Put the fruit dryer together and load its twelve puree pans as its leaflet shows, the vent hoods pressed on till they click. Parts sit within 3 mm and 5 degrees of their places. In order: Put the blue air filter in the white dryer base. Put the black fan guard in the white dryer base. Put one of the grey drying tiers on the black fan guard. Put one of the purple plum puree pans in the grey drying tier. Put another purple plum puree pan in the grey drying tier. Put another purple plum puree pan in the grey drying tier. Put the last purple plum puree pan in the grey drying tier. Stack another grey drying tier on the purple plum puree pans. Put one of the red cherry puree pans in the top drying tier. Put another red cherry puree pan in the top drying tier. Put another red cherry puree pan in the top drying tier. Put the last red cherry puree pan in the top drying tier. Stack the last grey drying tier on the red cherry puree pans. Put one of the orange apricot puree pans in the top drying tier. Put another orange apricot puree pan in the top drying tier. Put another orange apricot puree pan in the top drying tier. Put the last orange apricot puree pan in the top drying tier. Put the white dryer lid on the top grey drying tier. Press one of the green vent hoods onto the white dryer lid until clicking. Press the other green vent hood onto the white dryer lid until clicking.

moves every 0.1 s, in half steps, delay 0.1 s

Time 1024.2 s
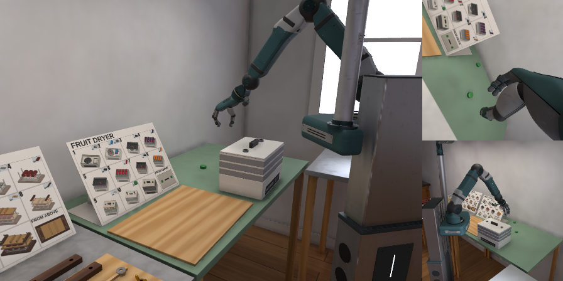C515 R519574599507595529403499525039t515519624i523574625m506574626e591456545

hold
hold
hold
R495508506498502500500t501490500i500510500m500510500
R491518509498506502500
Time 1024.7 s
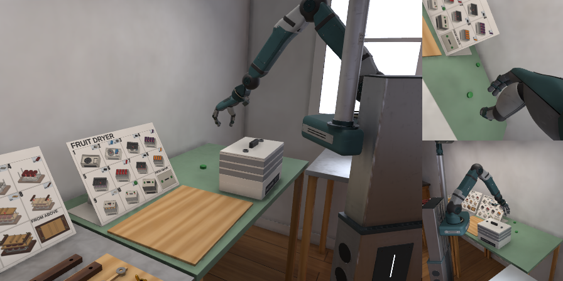C515 R519573599507595530403499525040t515519624i523574625m506574626e591455545

R482534518494510503500
R475550530491512505500t500497500
R466566539489516507500
R462576545489520509500
R457584548487522509500
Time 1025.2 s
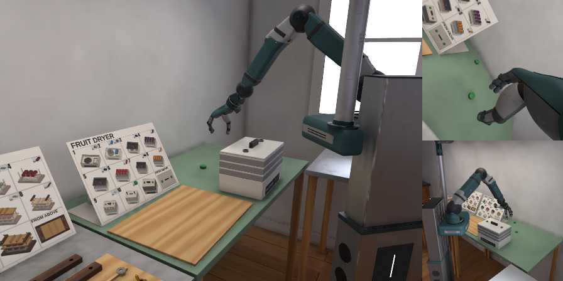C515 R513585605506597522406498535059t515510625i523583625m506584626e584464551

R457588550487522509500
R457588552487522509500
R459586552487524509500
R461580549487522509500
R466574543489520509500
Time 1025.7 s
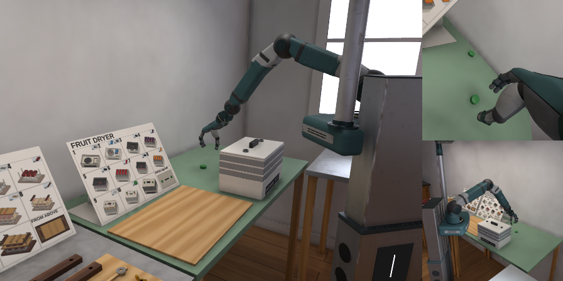C515 R502607617503600508416498554059t515510625i523583625m506584626e574488562

R470562537493516509500
R477548530495512508500
R484532521495508506500
R491522513498506504500
R495510508
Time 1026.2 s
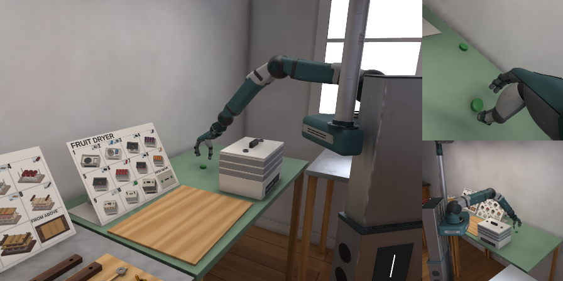C515 R495620624499600502423498563059t515510625i523583625m506584626e570507567

hold
R500498502500500500500
hold
hold
hold
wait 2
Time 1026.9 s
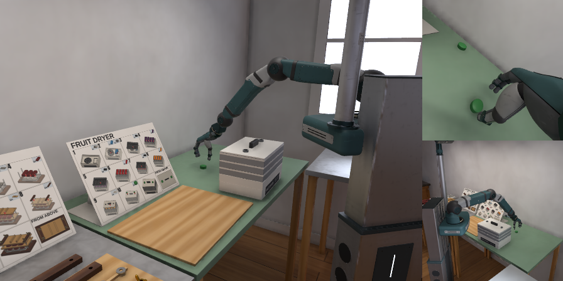C515 R495621625498600502423498564059t515510625i523583625m506584626e570510567

hold
R500512498
R500524498
R500536498
R500540498
R500538498
R500530500
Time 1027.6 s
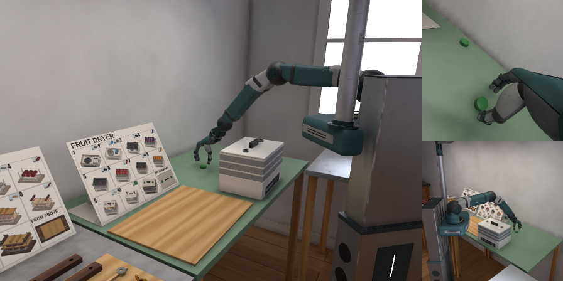C515 R495628624498600501423498564059t515510625i523583625m506584626e570515567

R502522500
R500516500
hold
hold
hold
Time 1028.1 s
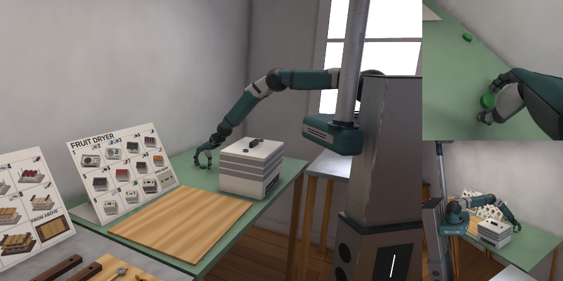C515 R495633624498600501423498564059t515510625i523583625m506584626e569520567

hold
Rt500505500i500495500m500495500
hold
Rt500505500i500495500m500495500
Rt500504500i500495500m500494500
Rt500504500i500495500m500494500
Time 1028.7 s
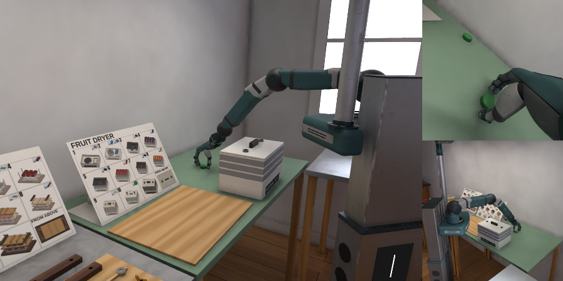C515 R495633624498600501423498564050t515514625i523579625m506579626e569520567

Rt500504500i500495500m500494500
Rt500504500i500495500m500494500
Rt500504500i500496500m500494500
Rt500505500i500496500m500494500
Rt500505500i500496500m500494500
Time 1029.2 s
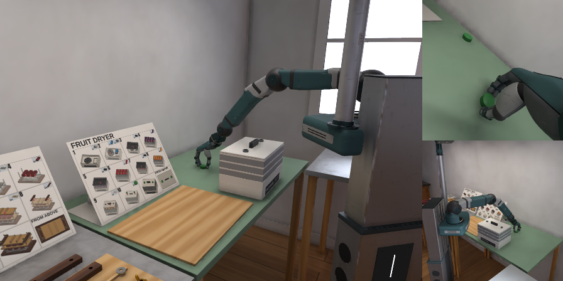C515 R495633624498600501423498564034t516520625i523571625m506569626e569520567

Rt500505500i500496500m500494500
Rt500500499i500496500m500499499
Ri500495500
Rt500505499i501500500m500497499
Rt500511499i500499500m500494499
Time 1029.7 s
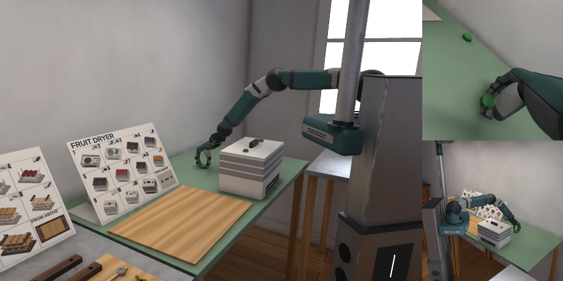C515 R495633624498600501423498564030t515521624i524566626m506566625e569520567

Rt500513498i500498499
Rt500511498i499497499m500494498
hold
Ri499496499m499493497
Rt501510498
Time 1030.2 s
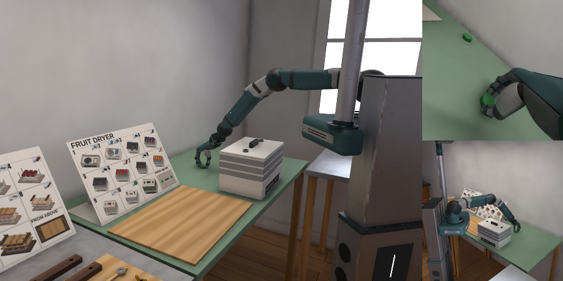C515 R495633624498600501423498564027t515524624i524567625m507566626e569520567

hold
R502494500t501511498
R502480500t500511498
R500460500m500493498
R500440500t500512498
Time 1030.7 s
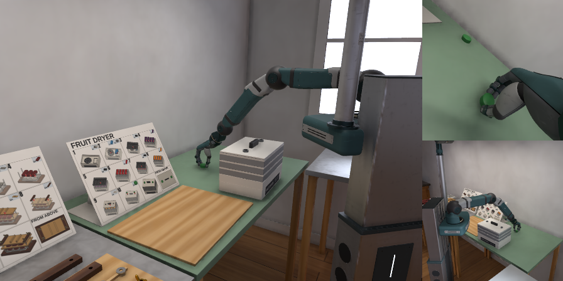C515 R495631624498600502423498564027t516523625i524567625m506565626e570518567

R500418500i499495499
R500398500
R500386500500500500500t500513497m500492497
R502382500
R514386497
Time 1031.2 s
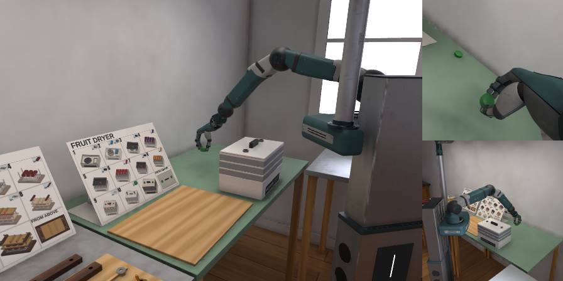C515 R495607624498600502423497564027t516524625i523566625m506565626e572500566

R535396491500502500500
R562418484498506500500
R591448476498508498500
R607470472498508498500
R612482464498508498500
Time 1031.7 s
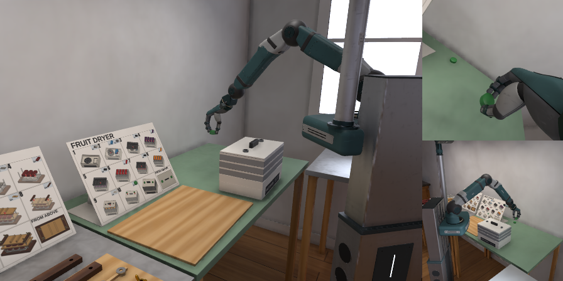C515 R509586621498600502426497567027t516524625i523566625m506565626e581476561

R610484458498508498500
R609486452498508498500
R606486446498506498500
R604486442500506498500
R598486441500506498500
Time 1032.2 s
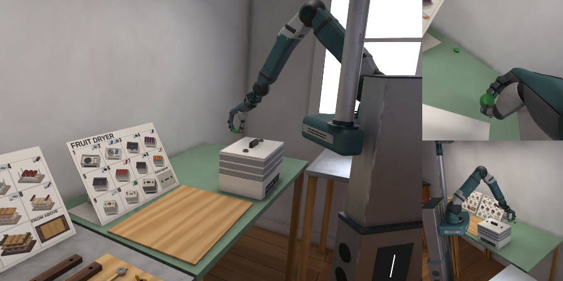C515 R536582609498600502430497571027t516524625i523566625m506565626e594459555

R594490443498506498500
R583496450498506498500
R568500456498506500500
R553500469
R536500477498504498500
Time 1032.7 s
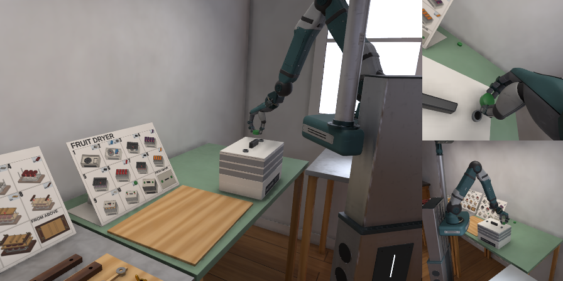C515 R556580597498600502434497575027t516524625i523566625m506565626e605449547

R521500488
R511500495
hold
hold
Rt499513497m500491496
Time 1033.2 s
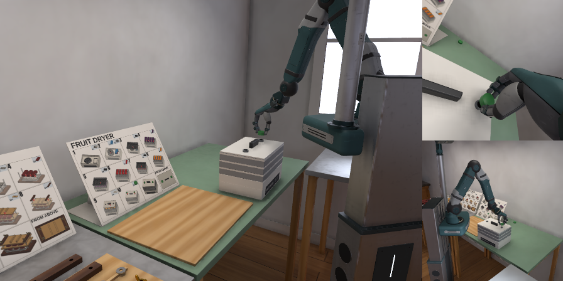C515 R561580594499600501435498576027t516524625i523566625m506565626e607448546

hold
hold
hold
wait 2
R500508500t501522494i499491497m499488495
R498516500502500502500t502533488i498485495m499482492
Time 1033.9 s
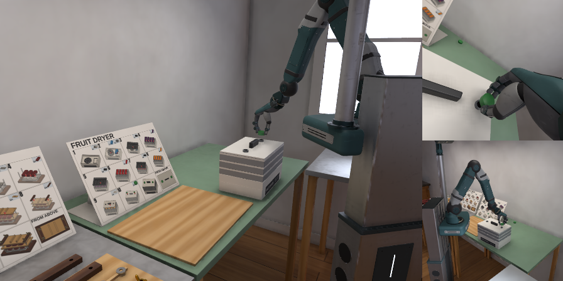C515 R561580594499600501435498576027t515523625i523566625m506565625e607448546

R498524500t503536486i498484494m499481491
R500528500t503537486m499480491
R500526500i498483495
R500522500
R500516500t502534487i498485495m501482491
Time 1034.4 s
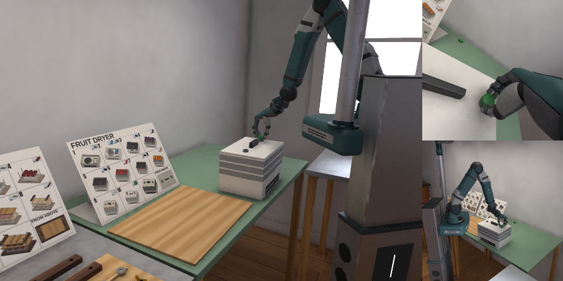C515 R561585594498600502435497576025t515524625i523565625m505564625e604451550

R502514500t502528491i499488496m501484493
R500516500t502531489i498486495m501482492
R500516500t503535487i498484495m499481491
R500510500t503536486m499480491
R502506500i498484495
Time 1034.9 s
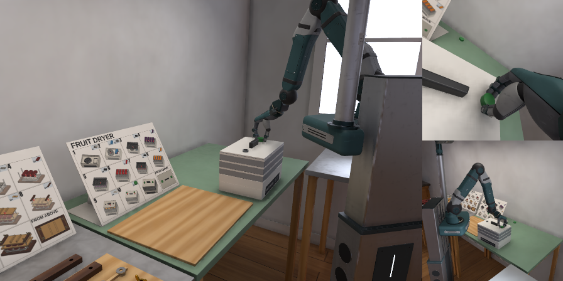C515 R561588594498600502435497576025t515524624i524565625m507564625e602453552

R500510500
R500514502
R500516500
R500518500t504537485m499482492
hold
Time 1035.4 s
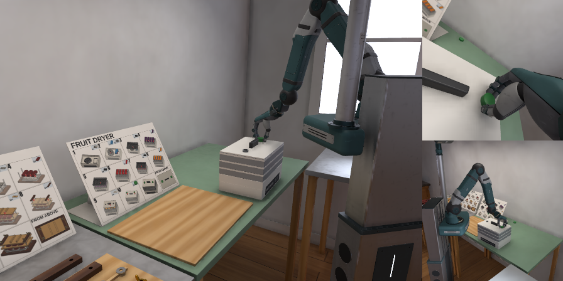C515 R561588594498600502435497576025t515525624i524564625m506564625e602453552

hold
hold
R502512502
R502506502
R500502502
R500498500
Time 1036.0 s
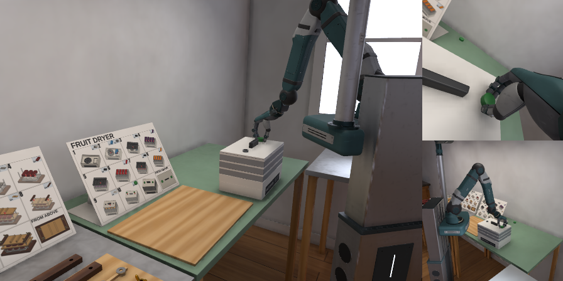C515 R561588594498600502435497576024t515525624i524565625m506564625e602453552

R500496500
R500494502
hold
R500496502
hold
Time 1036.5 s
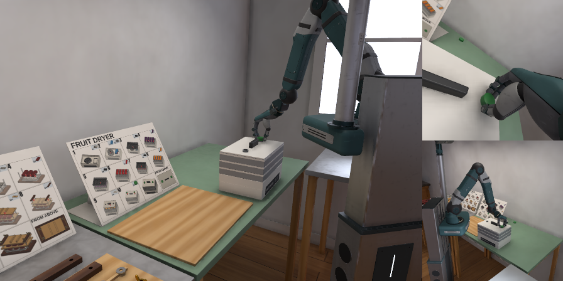C515 R561587594498600502435497576025t516525624i525565625m506564625e602452551

hold
Rt502530490i497487496m500484494
Rt501526491i498489496m500486494
hold
hold
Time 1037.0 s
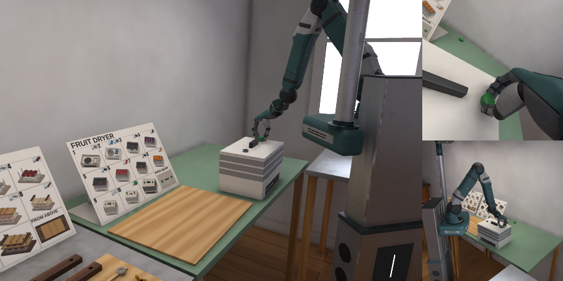C515 R561587594498600502435497576025t515525624i524565625m506565626e603452551

hold
R500494500
R502490500
R502492498
hold
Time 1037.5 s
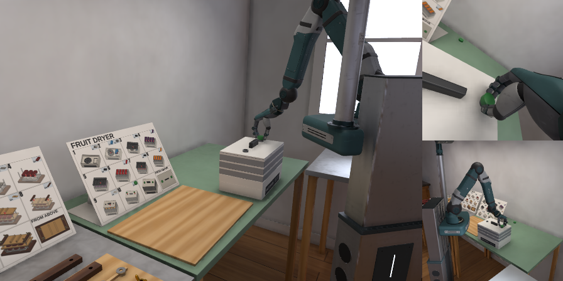C515 R561586594498600502435497576025t515525624i525565625m506565626e603452550

R500504500
R500510502
R500512500
R500510500
R500506500
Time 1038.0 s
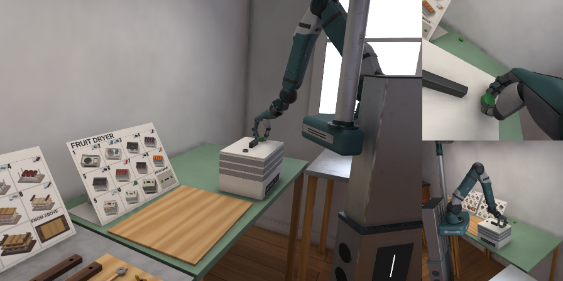C515 R561587594498600502435497576025t515525624i525565625m506565626e603452551

R500504500
Rt502530490i497488496m499484493
Rt503533488i497486496m499482492
Rt503536486i497484495m499481491
hold
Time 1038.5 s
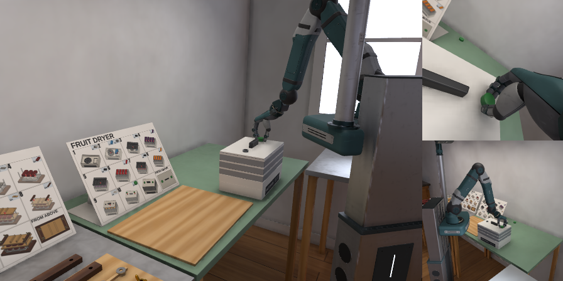C515 R561588594498600502435497576025t515525624i524565625m506564625e602453552

Rt502528491i498488496m500485494
Rt500510498i499496499m500495498
Rt500499500i500501500m500501500
Rt500497500i500503500m500503500
Rt500496500i500505500m500505500
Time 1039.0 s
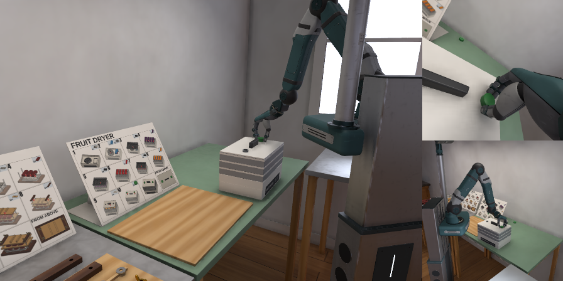C515 R561588594498600502435497576029t515522624i524566625m506566625e602453552

Rt500488500i500516500m500517500
Ri500513500m500515500
Rt500494500i500508500m501509500
hold
Rt500501500
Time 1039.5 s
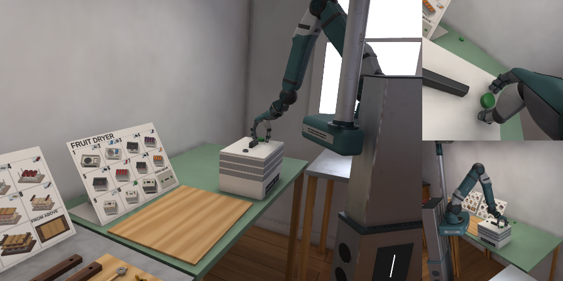C515 R561588594498600502435497576054t515511624i524581625m506581626e602453552

hold
R500496500
R500494500
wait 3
Rt500505500i500495500m500495500
hold
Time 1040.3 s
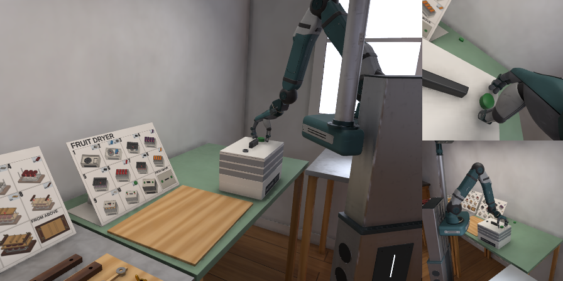C515 R561587594498600502435497576053t515512624i524581625m507581626e602452551

Rt500505500i500495500m500494500
Rt500504500i500495500m500494500
Rt500504500i500495500m500494500
Rt500504500i500495500m500494500
Rt500504500i500495500m500494500
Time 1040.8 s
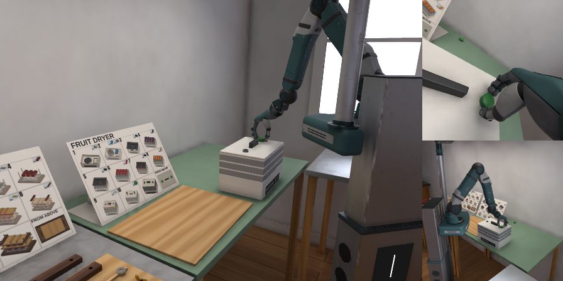C515 R561588594498600502435497576038t515519624i524573625m507572626e602452551

Rt500504500i500495500m500494500
Rt500505500i500495500m500494500
Rt500499500i500495500m500497500
Rt500499500i500498500m500500499
Rt501515497i499495499m499493497
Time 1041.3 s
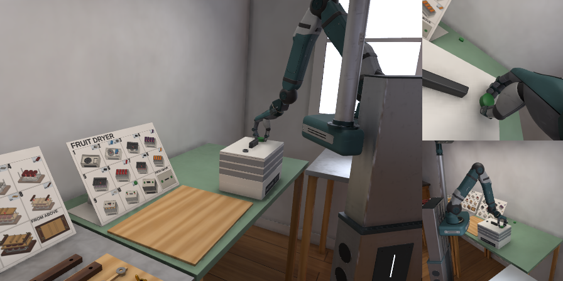C515 R561587594498600502435497576029t515521625i524566626m507565626e602452551

Rt502530491i498490496m499487494
Rt504539485i498484494m499482492
Rt503536486
Rt503536486i498483494m499482492
Ri497483494
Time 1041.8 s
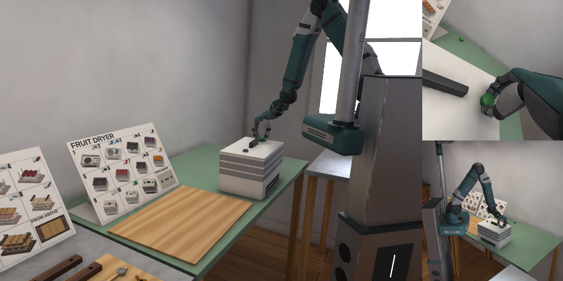C515 R561588594498600502435497576025t515525624i525565625m506564625e602452551

hold
R500500502
R500502502
R500506502
R500510502
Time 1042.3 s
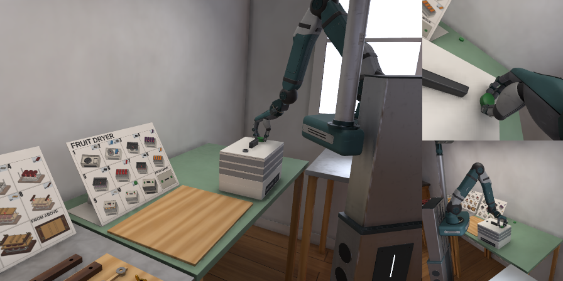C515 R561588594498600502435497576025t515525624i524565625m505564625e602453551

R500512502
R500516502
R500518502
R500518502
R500520502
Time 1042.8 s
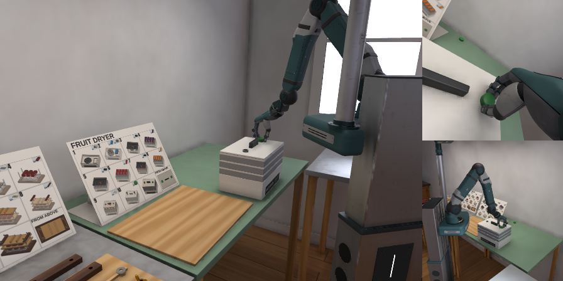C515 R561588593498600502435497576025t515524624i524565625m505563625e602453552

hold
R500522502
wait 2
R500514502
R500508502
R500502502
R500500502
R500496502
